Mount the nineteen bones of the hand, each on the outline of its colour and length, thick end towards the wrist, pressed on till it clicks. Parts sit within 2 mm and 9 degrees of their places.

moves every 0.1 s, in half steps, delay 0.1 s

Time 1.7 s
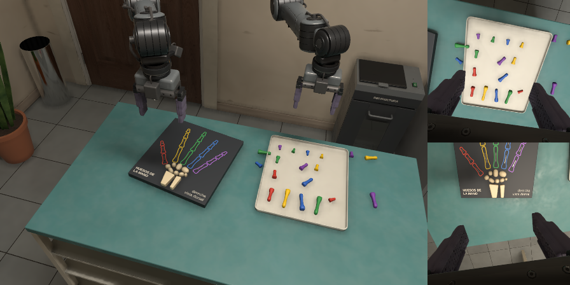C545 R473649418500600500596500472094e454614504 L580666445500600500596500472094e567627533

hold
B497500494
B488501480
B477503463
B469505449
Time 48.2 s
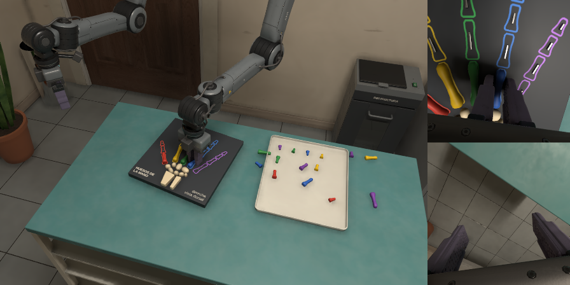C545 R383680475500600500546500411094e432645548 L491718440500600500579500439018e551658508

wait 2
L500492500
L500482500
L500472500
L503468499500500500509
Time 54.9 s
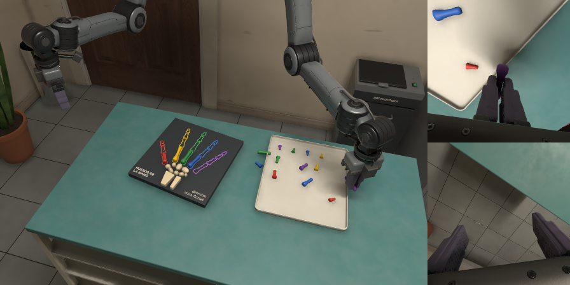C545 R383680475500600500546500411094e432645548 L606709407501600500596499529010e576654493

L387502526502442501500
L389500527500442500500
L388500529500442500500
L388500529501442503500
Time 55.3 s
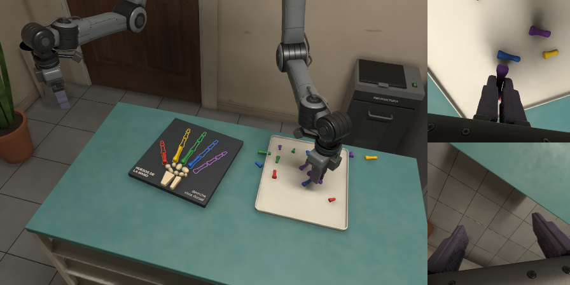C545 R383680475500600500546500411094e432645548 L580708413501600500573500568010e571657501

L389500527499442502500
L389500527500442500500
L388502529502442501500
L387500526502442501500
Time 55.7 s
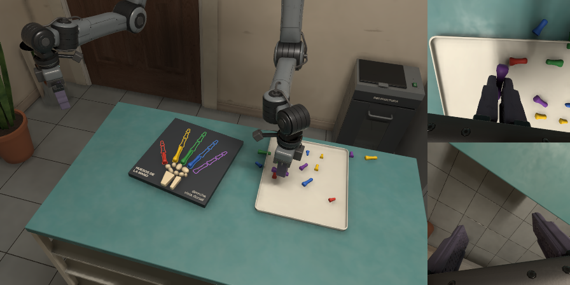C545 R383680475500600500546500411094e432645548 L555709420500600500537500593010e570658504

L387500526500442500500e482494473
L389500527499440502500e474494470
L389500527499442502500e463492472
L388500529500442500500e456492480
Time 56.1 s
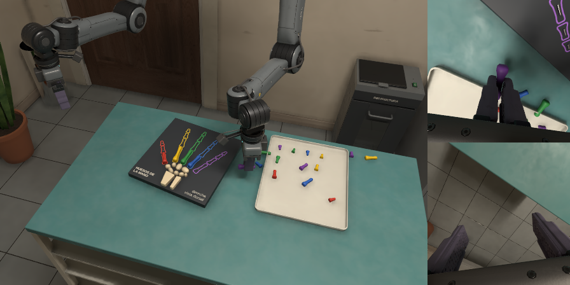C545 R383680475500600500546500411094e432645548 L530709426500600500492500600010e566657499

L391498528500444500500e448492486
L398502526502448501500e443492495
L417508520501456503500
L440514515499468502500
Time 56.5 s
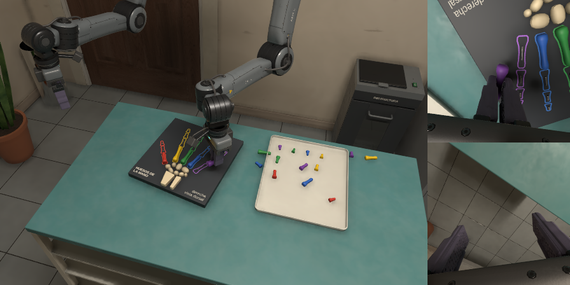C545 R383680475500600500546500411094e432645548 L506709431501600500451500587010e555655495

L465516509500482500500
L484518503500490500500
L496514501
L499508502
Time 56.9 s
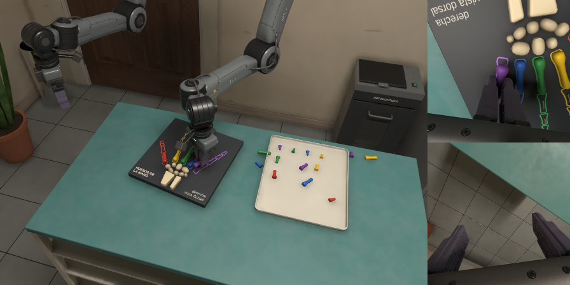C545 R383680475500600500546500411094e432645548 L497712433500600500437499578010e545654497

hold
hold
hold
L500506500
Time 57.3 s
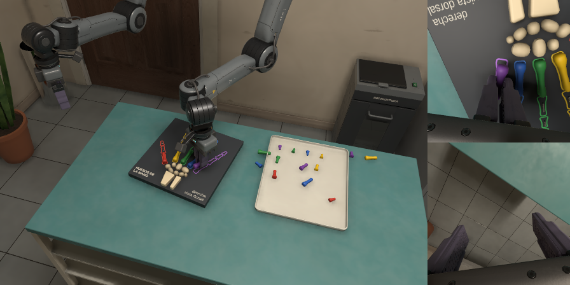C545 R383680475500600500546500411094e432645548 L497713434500600500437500578010e544654498

L500512500
L498514499
L501512498
L501510498
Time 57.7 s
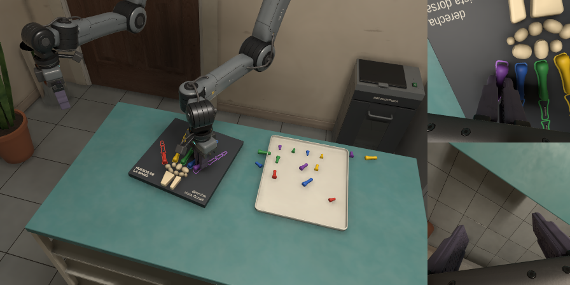C545 R383680475500600500546500411094e432645548 L496716434500600500437499578010e542654500

L500510500
L500508500
L500506500
L500504500
